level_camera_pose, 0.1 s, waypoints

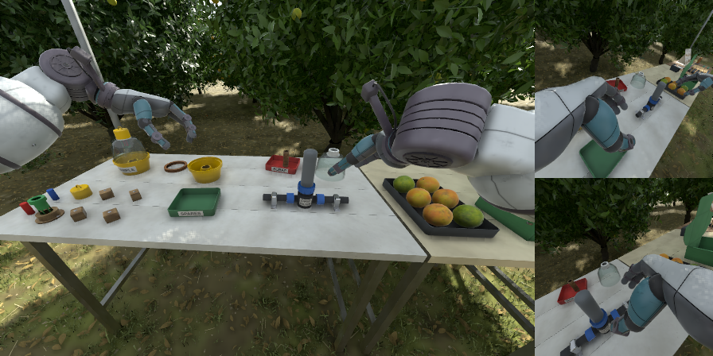R 211 214 437, -40 74 54, 80 -1 60, 85, tips 21 5 153, 33 111 155, 9 111 155. L -249 162 496, 58 74 -35, -52 -1 -86, 60, tips 21 -18 153, 34 -98 154, 9 -98 154. Base. Head -1 30. Camera 421, 0 51 86, 100 0 0
R553554359460574554580499560085t500500500i500500500m500500500 L438541374558574465448499414060t500500500i500500500m500500500 B500500500 E500500

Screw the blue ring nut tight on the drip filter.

R560546355453574549571499570085t499500500 Lt500501500 E501500
